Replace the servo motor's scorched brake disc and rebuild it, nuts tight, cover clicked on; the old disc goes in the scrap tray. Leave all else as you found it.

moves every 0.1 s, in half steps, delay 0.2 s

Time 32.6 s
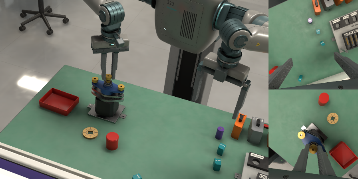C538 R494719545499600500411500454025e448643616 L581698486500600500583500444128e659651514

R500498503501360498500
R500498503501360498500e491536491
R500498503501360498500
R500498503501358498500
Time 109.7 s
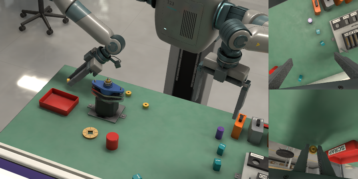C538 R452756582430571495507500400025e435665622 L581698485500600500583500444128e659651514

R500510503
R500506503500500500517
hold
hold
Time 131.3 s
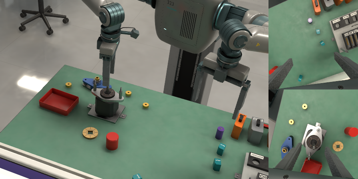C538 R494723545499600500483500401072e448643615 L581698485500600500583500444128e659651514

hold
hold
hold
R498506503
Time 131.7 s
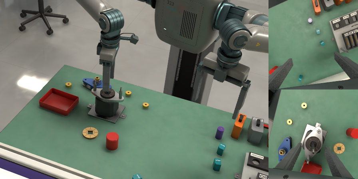C538 R494726545500600500484500401072e447645615 L581698486500600500583500444128e659651514

R498514503
R498530503
R499542502
R499548502
R499546502
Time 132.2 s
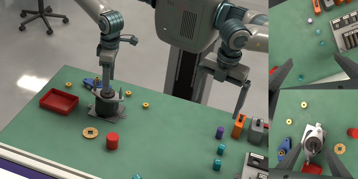C538 R494730545500600500484500401072e447647614 L581698486500600500583500444128e659652514

R498536503
R499524504
hold
R500504503
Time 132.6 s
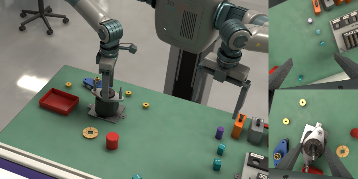C538 R494737545500600500484500401072e446651613 L581698485500600500583500444128e659651514

hold
R499498502500500500480
hold
hold
hold
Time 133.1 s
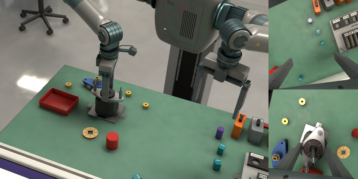C538 R494739545500600500484500401072e446652613 L581698485500600500583500444128e659651514

R500498503
hold
hold
hold
R500490503e504492498
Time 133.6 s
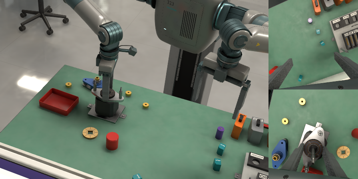C538 R494738545500600500484500401056e446652613 L581698485500600500583500444128e659651514

R500480503
R500464503
R500450503
R499440502
R499436504
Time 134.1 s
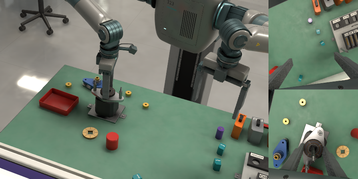C538 R494735545500600500484500401056e446648614 L581698486500600500583500444128e659651514

R499436504
R500434503
R498436503
R496438502500498500500e511470508
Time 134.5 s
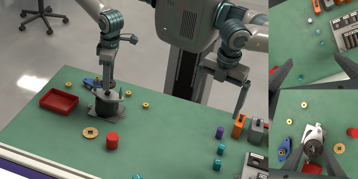C538 R494724545500600500484500401056e447643616 L581698486500600500583500444128e659651514

R482446505500494500500
R468460507500492500500
R443478509500486500500
R423496512500480500500
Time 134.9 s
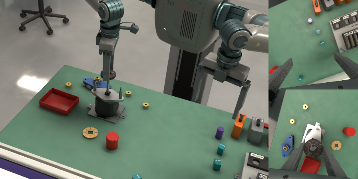C538 R493714545500600500486500401056e448639618 L581698485500600500583500444128e659651514

R405516514500472500500
R399532515499466502500
R398544514499460502500
R400552513499454502500e462546530
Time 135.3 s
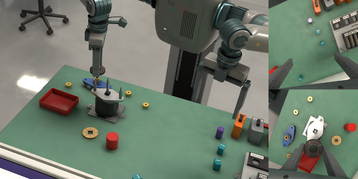C538 R479714547500600500499500400056e441644625 L581698486500600500583500444128e659651514

R405558514500448500500
R409564515502444501500
R416572512499446502500
R423578509499450502500
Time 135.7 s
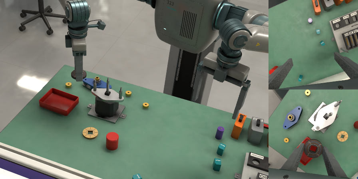C538 R462723549500600500527500404056e434652631 L581698486500600500583500444128e659651514

R437578510499456502500
R451574507500462500500
R468564507500470500500
R482554505500478500500
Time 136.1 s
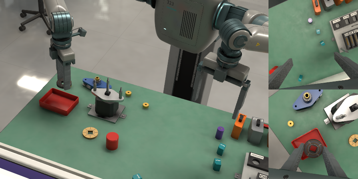C538 R449737551500600500554500416056e430662634 L581698486500600500583500444128e659651514

R491538503499484502500
R496526502499490502500
R499512502499494502500
hold
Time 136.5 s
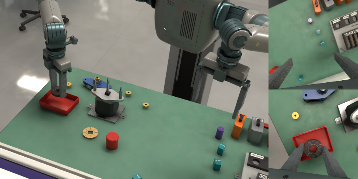C538 R445746551500600500565500424056e429667634 L581698486500600500583500444128e659651514

hold
hold
R500506503e503502492
R502514504e503502492
R502528504
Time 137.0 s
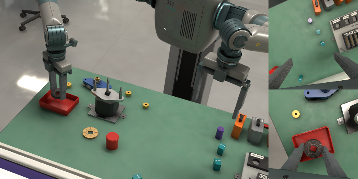C538 R445748551499600500567500425056e429667634 L581698486500600500583500444128e659651514

R502538504
R500546503
R500546503
R500536503
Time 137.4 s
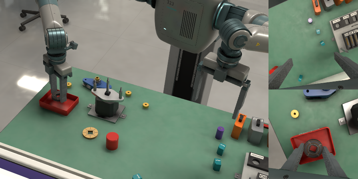C538 R445753551499600500567500425056e428670634 L581698486500600500583500444128e659651514

R500522503
R500510503
R500504503500500500512
hold
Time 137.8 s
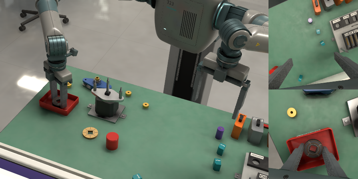C538 R445759551499600500567500425056e428673633 L581698486500600500583500444128e659651514

hold
hold
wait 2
R500484500
R502468501
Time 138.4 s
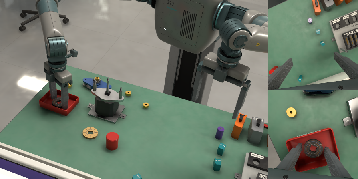C538 R445760551499600500567501425068e428673633 L581698486500600500583500444128e659651514

R503444500
R509428494501502498500
R527424472500506497500
R549428447500510500500
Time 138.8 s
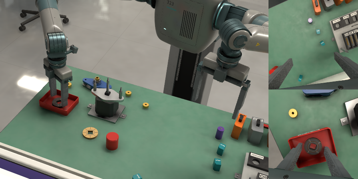C538 R446752551500600500566500425068e429669633 L581698486500600500583500444128e659651514

R573448424500518500500e553470413
R588464405500524500506
R596484397500532500500
R598498395500538500500
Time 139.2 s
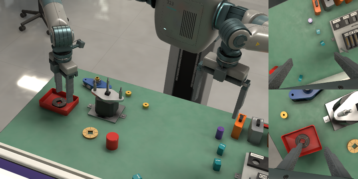C538 R456742539500600500559500419074e436664621 L581698486500600500583500444128e659651514

R595514398500540500500
R588528405497538500500
R574542422497532500500
R554550443497526500500
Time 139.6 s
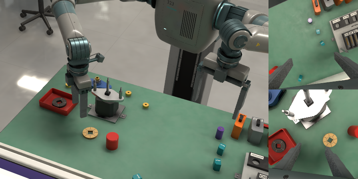C538 R473744520500600501539501408074e451666602 L581698485500600500583500444128e659651514

R531546466497518500500
R513534485497512500500
R502518497
hold
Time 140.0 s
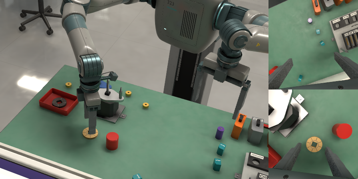C538 R480752512500600500526501404074e459671594 L581698485500600500583500444128e659651514

hold
hold
hold
R500506503
R500516503e507508493
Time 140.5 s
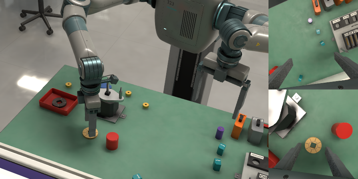C538 R480753512500600500526500403074e459672594 L581698486500600500583500444128e659651514

R500530503
R500538503
R500536503
R500524503
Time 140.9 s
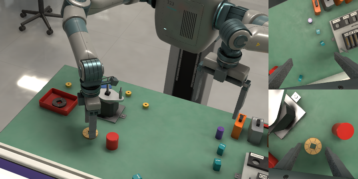C538 R480756512500600500526500403074e459673593 L581698486500600500583500444128e659651514

R500512503
hold
hold
hold
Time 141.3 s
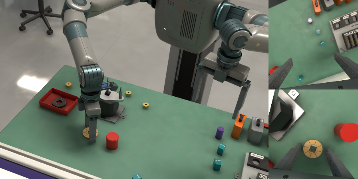C538 R481761511500600500526500403074e459676593 L581698485500600500583500444128e659651514

R499498504500498500478
hold
hold
hold
hold
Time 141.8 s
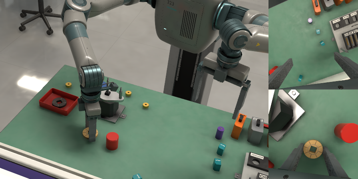C538 R481761512500600500526500404056e459676593 L581698485500600500583500444128e659651514

R499498502500500500495
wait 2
R500498503
hold
R500494503
R500486503
R500472503
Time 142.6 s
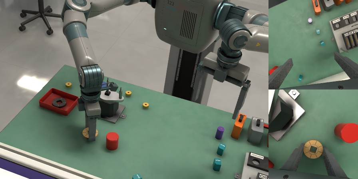C538 R481761512500600500526500404056e459676593 L581698486500600500583500444128e659651514

R499458504
R499444504
R500434503500502500500
R501424506500504500500
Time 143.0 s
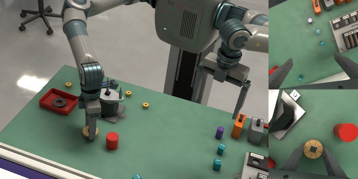C538 R481756512500600500527500404056e459672593 L581698485500600500583500444128e659651514

R501410508500506500500
R505400518500510500500
R509394526500514500500
R513394538500518500500
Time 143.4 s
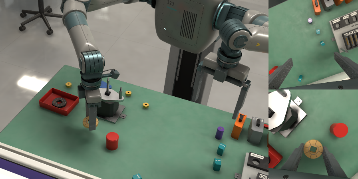C538 R481743512500600500524500403056e459664595 L581698485500600500583500444128e659651514

R517398549501522498500e491434530
R524406560501526498500
R527416573501530498500
R530428582501530498500
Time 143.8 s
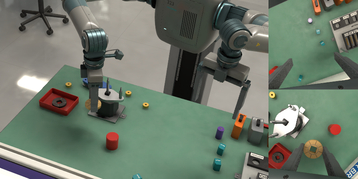C538 R483725518500600500513500401056e457652601 L581698486500600500583500444128e659651514

R533442589501530498500
R535462590501526498500
R533482586502522501500e478468546
R527502573503516500500e482482533
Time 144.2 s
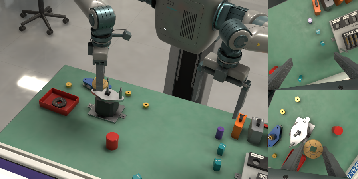C538 R489713532500600499495499400056e452642611 L581698486500600500583500444128e659651514

R520518555501510498500
R512526535501506498500
R505524518
R501516508
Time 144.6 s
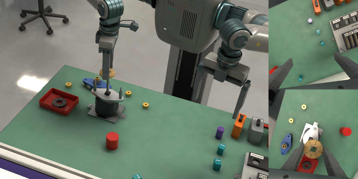C538 R494713544500600500485500401056e449640616 L581698486500600500583500444128e659651514

hold
R500502503
hold
hold
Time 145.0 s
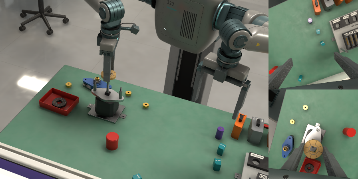C538 R494716545500600500484500401056e448641616 L581698485500600500583500444128e659651514

R499506502
R498514503
R499532504
R498546503
R499556502
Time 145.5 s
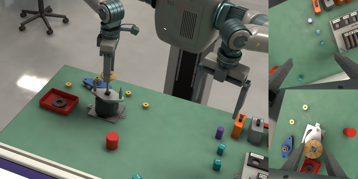C538 R494718545500600500485500401056e448642616 L581698485500600500583500444128e659651514

R499560502
R500558503
R500550503e497524491
R500536503
